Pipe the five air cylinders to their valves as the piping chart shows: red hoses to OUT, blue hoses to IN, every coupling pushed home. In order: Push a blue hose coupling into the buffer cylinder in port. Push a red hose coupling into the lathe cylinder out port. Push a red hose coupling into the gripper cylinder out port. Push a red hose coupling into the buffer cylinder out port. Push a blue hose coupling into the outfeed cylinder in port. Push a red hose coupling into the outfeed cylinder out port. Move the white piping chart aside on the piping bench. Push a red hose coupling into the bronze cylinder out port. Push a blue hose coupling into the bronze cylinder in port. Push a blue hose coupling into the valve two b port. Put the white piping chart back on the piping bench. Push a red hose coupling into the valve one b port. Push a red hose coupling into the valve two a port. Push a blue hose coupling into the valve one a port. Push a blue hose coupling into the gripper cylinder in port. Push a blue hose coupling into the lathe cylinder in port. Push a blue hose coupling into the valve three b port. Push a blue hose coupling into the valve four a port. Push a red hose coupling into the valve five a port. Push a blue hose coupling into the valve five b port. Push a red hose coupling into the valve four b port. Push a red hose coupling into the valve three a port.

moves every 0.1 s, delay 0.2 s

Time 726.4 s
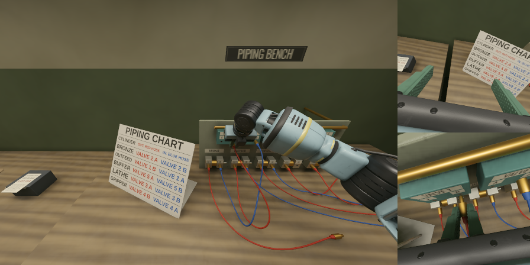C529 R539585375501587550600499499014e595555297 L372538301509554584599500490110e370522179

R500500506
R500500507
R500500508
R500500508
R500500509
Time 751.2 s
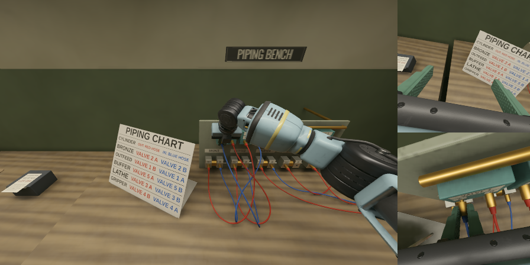C529 R526584378500588548600500500015e583550302 L372538301509554584599500490110e370522180

R501501513
R500502503500500500500
R500501503502500500500
hold
hold
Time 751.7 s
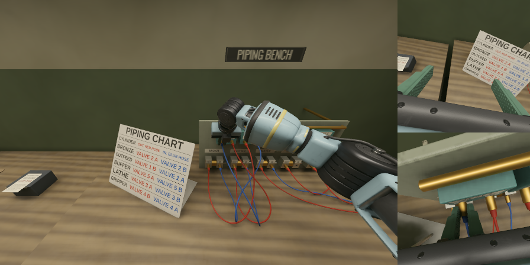C529 R527584379501588547600499500015e583549301 L372538301509554584599500490110e370522180

hold
hold
R500501501502501501500
R500501500502501501519
R500501499501500500500
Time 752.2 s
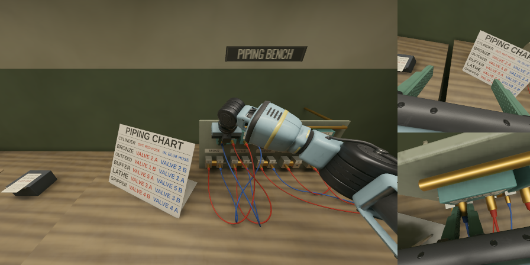C529 R527584379501588548600499500015e584550301 L372538301509554584599500490110e370522180

R500500499
hold
hold
hold
R500499499
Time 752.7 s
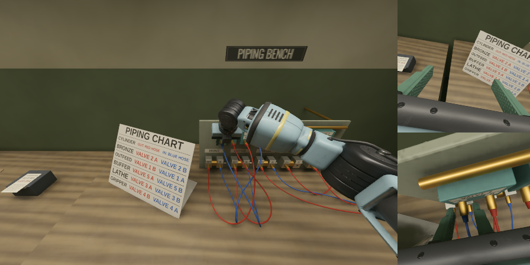C529 R527584378500587550600500500034e584550301 L372538301509554584599500490110e370522179

R500492495
R500483490
R500475482
R500472474
R500476466e516487494
R500482461
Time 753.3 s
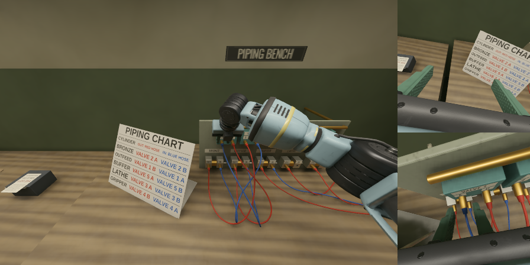C529 R527576372500587550600500500034e588546300 L372538301509554584599500490110e370522179

R500488461
R500492464
R500494471
R500495479500500501500
R500498489
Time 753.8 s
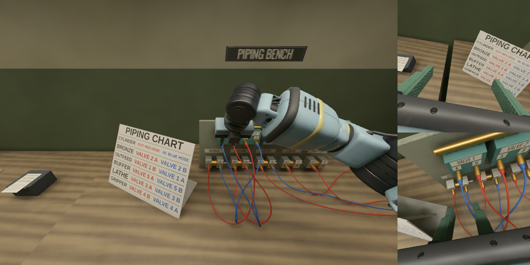C529 R527569352500587550600500500034e596543297 L372538301509554584599500490110e370522180

R500500497499500500500
hold
hold
hold
B500499500
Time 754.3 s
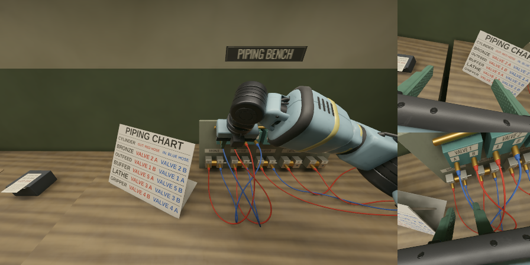C529 R527568348500587550600501500034e597543296 L372538301509554584599500490110e370522179

B499497501
B498495503
B498494504
R501500499 B497492505
B497490505
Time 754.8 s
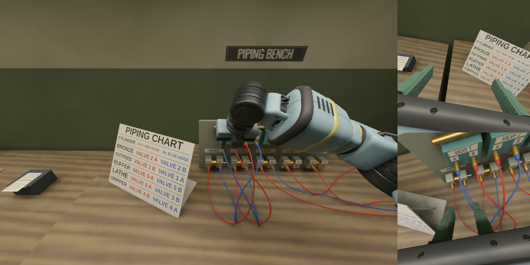C529 R527568348500587550600501500034e597543296 L372538301509554584599500490110e370522180

B496488506
B495486508
B495484509
B495482510
B494481510
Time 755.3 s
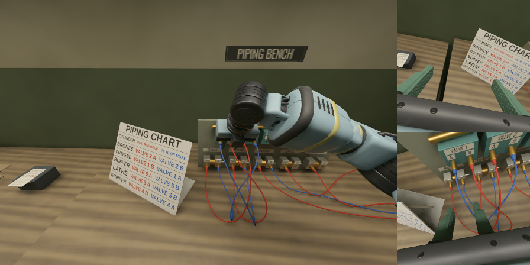C529 R527568348500587550600501500034e597543296 L372538301509554584599500490110e370522180

B493479511
B493478512
B493476514
B492474514
B491473515
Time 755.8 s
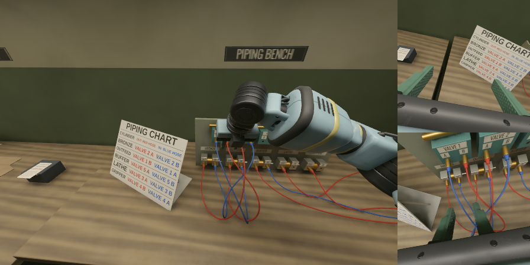C529 R527568348500587550600501500034e597543296 L372538301509554584599500490110e370522180

B491472516
B491470517
B491469517
B490468517
B490467518
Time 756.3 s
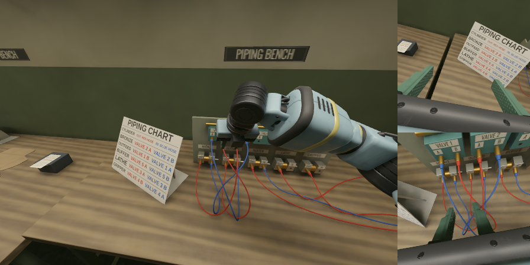C529 R527568348500587550600501500034e597543296 L372538301509554584599500490110e370522180

B489466519
B489464520
B489463520
B489463520
B488463521
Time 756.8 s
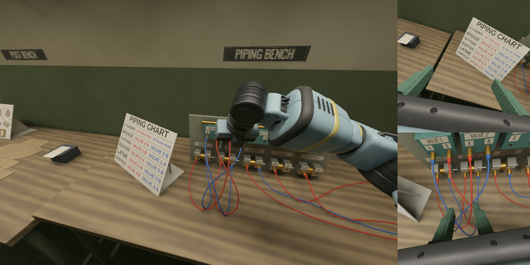C529 R527568348500587550600501500034e597543296 L372538301509554584599500490110e370522180

B488462521
B488461522
B488460522
B488460522
B488459522
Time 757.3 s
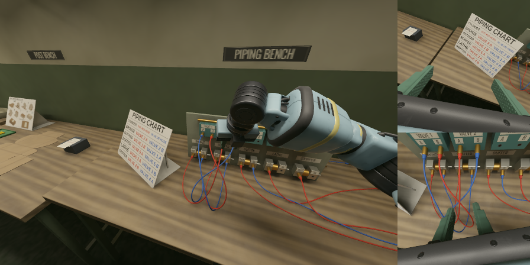C529 R527568348500587550600501500034e597543296 L372538301509554584599500490110e370522180

B488459522
B487459522
B487460523
B488460523
B488459522
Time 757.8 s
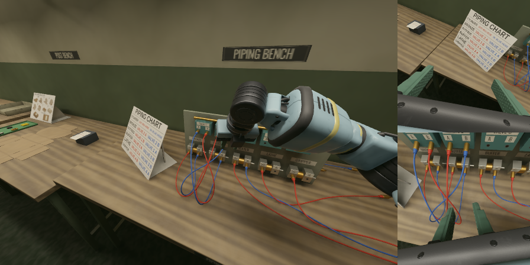C529 R527568348500587550600501500034e597543296 L372538301509554584599500490110e370522180

B488459522
B488460522
B488460522
B488461522
B488462521
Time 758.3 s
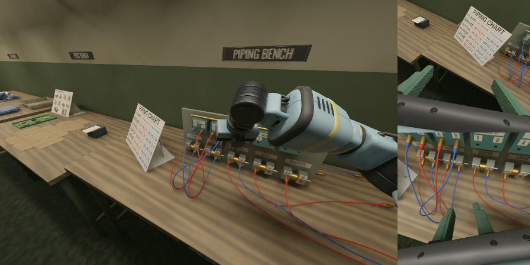C529 R527568348500587550600501500034e597543296 L372538301509554584599500490110e370522180

B488462521
B488463521
B489464520
B489465519
B489465519
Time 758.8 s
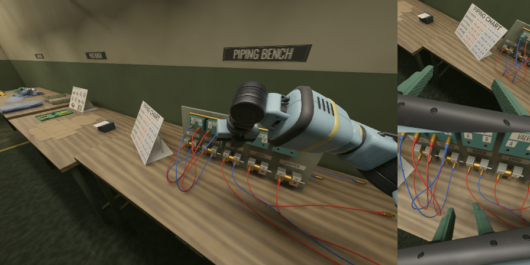C529 R527568348500587550600501500034e597543296 L372538301509554584599500490110e370522180

B490466518
B490468518
B490469517
B491470516
B492472516
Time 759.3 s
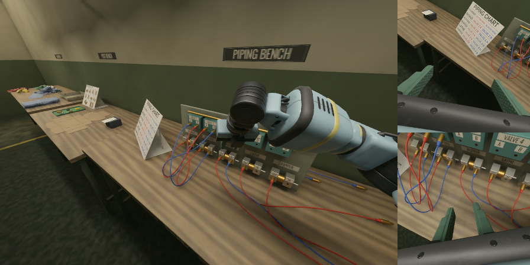C529 R527568348500587550600501500034e597543296 L372538301509554584599500490110e370522179

B492473515
B492475514
B492476513
B493478513
B493479512
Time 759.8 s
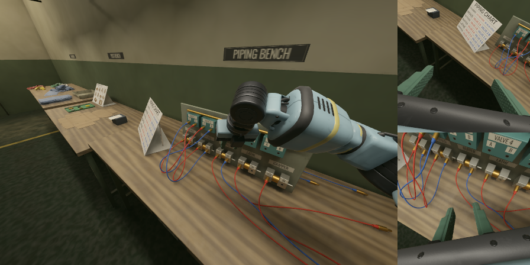C529 R527568348500587550600501500034e597543296 L372538301509554584599500490110e370522179

B494481510
B495483509
B495484509
B495486508
B496488506
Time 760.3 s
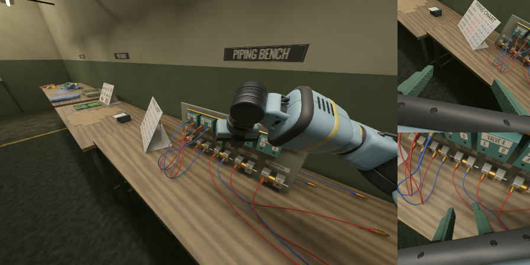C529 R527568348500587550600501500034e597543296 L372538301509554584599500490110e370522179

B497490505
B497492505
B498494504
B499495503
hold
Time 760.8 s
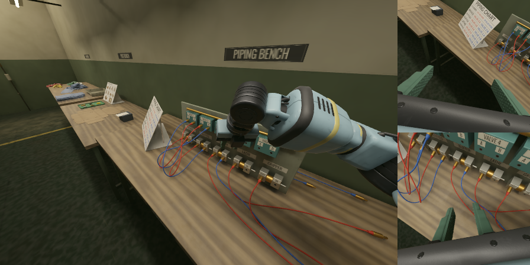C529 R527568348500587550600501500034e597543296 L372538301509554584599500490110e370522179

hold
hold
hold
hold
hold
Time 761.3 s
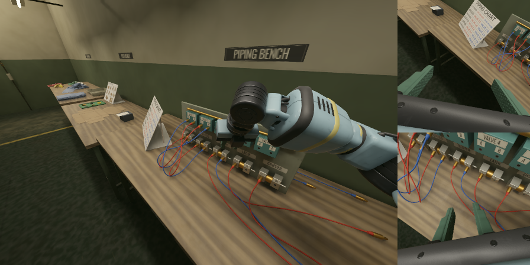C529 R527568348500587550600501500034e597543296 L372538301509554584599500490110e370522179

R508504493500503500516
R517509485500506500500
R527515476501508500500
R534519469501511500500
R536520466501512499500
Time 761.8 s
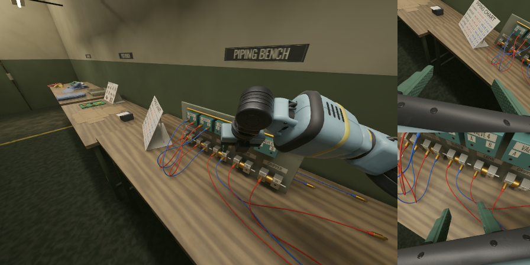C529 R534571342503586550600501492050e603546293 L372538301509554584599500490110e370522179

R536520466500512499500e531501479
R537521467500513499500e532495476
R539520468500513500500e531501474
R542520471500513500500e531508471
R545520476500514499500e529509469
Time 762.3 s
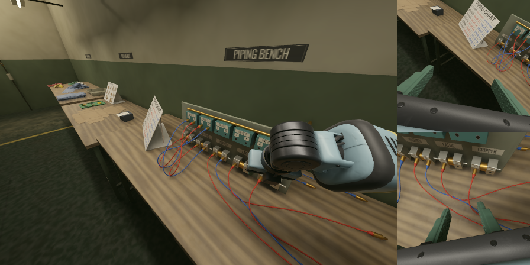C529 R554582324515585550595501469050e621548281 L372538301509554584599500490110e370522179

R547519482501514499500e528508466
R549519487500514499500e526508464
R550517494500514499500e524506463
R551515501501514499500e520503464
R552514506500513499500e517502467
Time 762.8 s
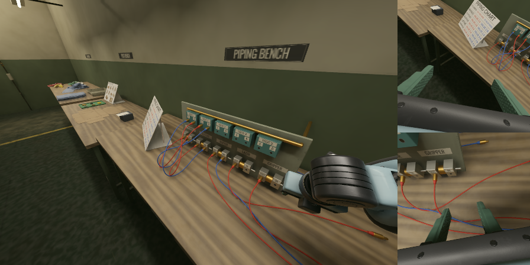C529 R580593315528585545584501445050e636552262 L372538301509554584599500490110e370522179

R551512511500513499500e514501472
R550511514501513499500
R550510516501512499500
R550511516501512499500
R550510516501512499500
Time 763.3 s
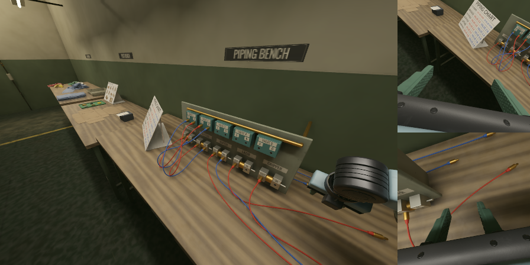C529 R608600321540584537568500427050e642553248 L372538301509554584599500490110e370522179

R549510516501512499500
R549510516501512499500
R549511516500512499500
R549510516500512499500
R548510516501512499500
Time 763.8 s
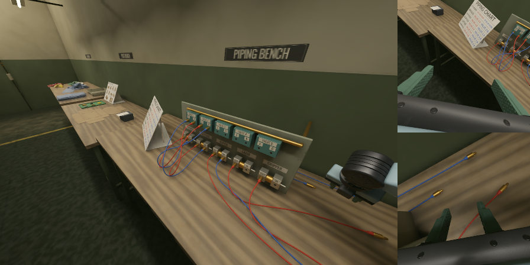C529 R635605330548583527549500413050e643554246 L372538301509554584599500490110e370522179

R548510516501511499500
R548511517501511499500
R548511517501512499500e491503521
R547512517500512499500
R546513516500511499500
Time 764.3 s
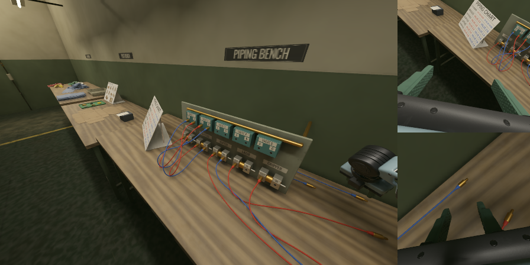C529 R663612339554582516528500404050e640557253 L372538301509554584599500490110e370522179

R538521513501509499500
R527527510501507499500
R513528506500504499500
R503524503
R499513502
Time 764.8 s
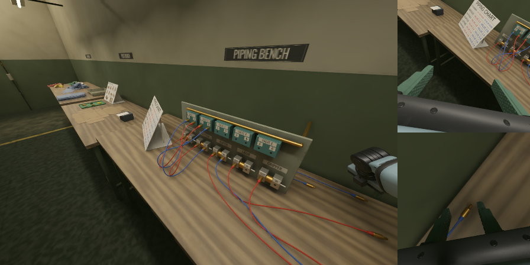C529 R681623345557582507513499401050e631563267 L372538301509554583599500490110e370522179

R499504501
hold
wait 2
R499500500
R498505500500500500496
R495512499501500500500
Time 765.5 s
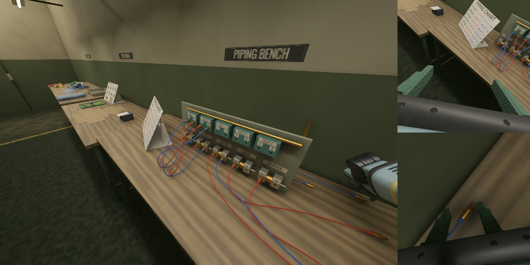C529 R681626345558581507513500401050e630565268 L372538301509554584599500490110e370522179

R494517500
R497517500
R499513500
R500508500
R500503500
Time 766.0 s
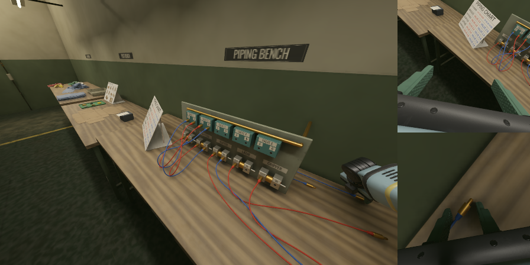C529 R679634345558581508513501401046e629568268 L372538301509554584599500490110e370522179

hold
R500500500500500500460
R500500500500500500460
R500500500500500500460
R500500500500500500490
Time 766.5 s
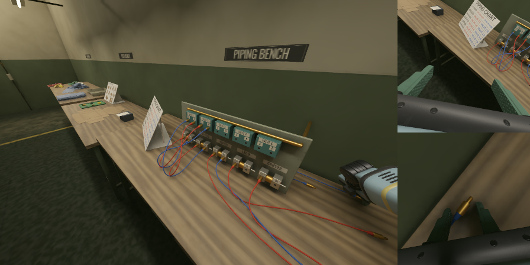C529 R679635345558581508513501401037e629569269 L372538301509554584599500490110e370522179

R501500500500500500492
R500500500500500500491
R500500500500500500485
hold
hold
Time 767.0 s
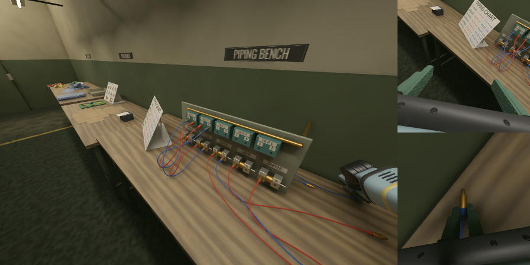C529 R679635345558581508513501401014e629569269 L372538301509554584599500490110e370522179

hold
R500501499
R500493493
R499485485e516486481
R498485470
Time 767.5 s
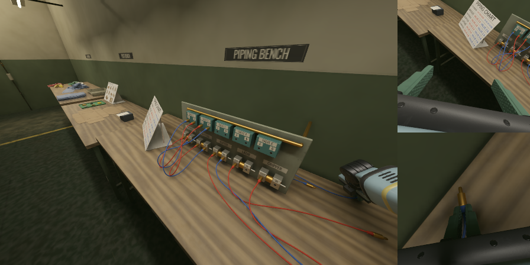C529 R679634345558581508513501401009e630568267 L372538301509554583599500490110e370522179

R496492456
R496497448
R495498447
R495500447
R495500448499500500500
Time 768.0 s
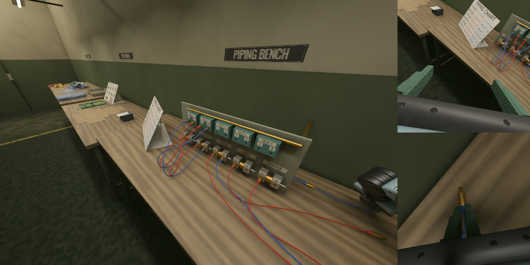C529 R677629324558581508513501401009e643560243 L372538301509554584599500490110e370522180

R496501451
R496504457
R497511469
R498516482
R500511493
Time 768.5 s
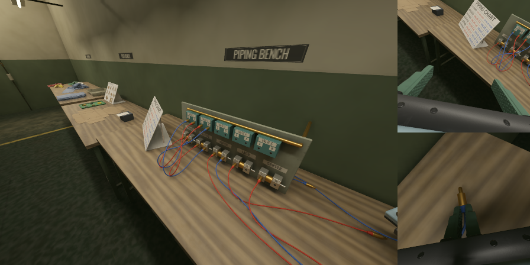C529 R674631299558581508513500401008e647552224 L372538301509554584599500490110e370522180

R500504498
hold
hold
R500500500500500500526
hold
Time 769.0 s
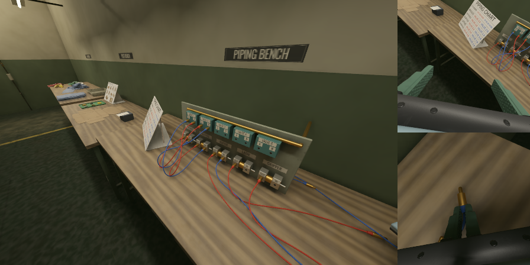C529 R674635295558581508513500401008e647552224 L372538301509554584599500490110e370522180

hold
hold
hold
hold
hold
